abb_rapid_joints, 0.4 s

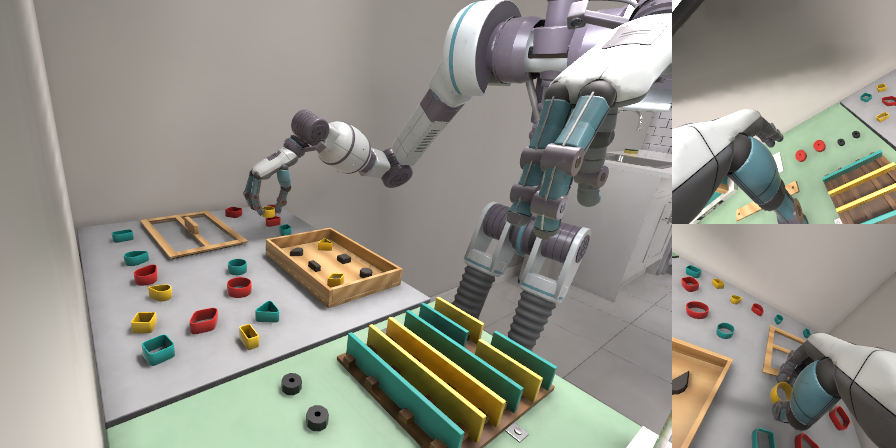R joints -2 36 17 125 26 -79 24, 495 -474 93, 1 -1 -100, 96 -29 1, 29, tips 21 33 153, 33 82 154, 9 83 155. L joints 58 61 -35 128 52 -90 50, 598 280 333, 0 0 -100, -100 0 0, 119, tips 22 14 152, 30 -130 154, 6 -130 154. Torso joints 546. Base. Camera 991 404 416, -61 -72 -34, -78 63 7
T_ROB_R: MoveAbsJ [-2.5,36.1,17.2,125.4,26.4,-79.1,24.1], vmax, fine, tool0;
T_ROB_R: g_MoveTo 29.3;
T_ROB_R: Set_thumb [21.3,32.9,152.8];
T_ROB_R: Set_index [33.4,82.3,154.5];
T_ROB_R: Set_middle [9.0,82.8,154.6];
T_ROB_L: MoveAbsJ [57.9,60.7,-35.4,128.1,52.4,-90.4,49.6], vmax, fine, tool0;
T_ROB_L: g_MoveTo 119.0;
T_ROB_L: Set_thumb [21.5,13.6,151.9];
T_ROB_L: Set_index [29.9,-129.6,153.6];
T_ROB_L: Set_middle [5.8,-130.1,154.5];
Set_torso [546.5];
Set_base [0.0,0.0,0.0];

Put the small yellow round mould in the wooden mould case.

T_ROB_R: MoveAbsJ [0.6,28.5,6.2,134.2,9.1,-91.2,37.0], vmax, fine, tool0;
T_ROB_R: g_MoveTo 14.7;
T_ROB_R: Set_thumb [21.7,40.3,151.6];
T_ROB_R: Set_index [32.8,78.6,153.7];
T_ROB_R: Set_middle [8.9,78.4,153.3];
T_ROB_L: MoveAbsJ [57.9,60.7,-35.4,128.2,52.4,-90.3,49.6], vmax, fine, tool0;
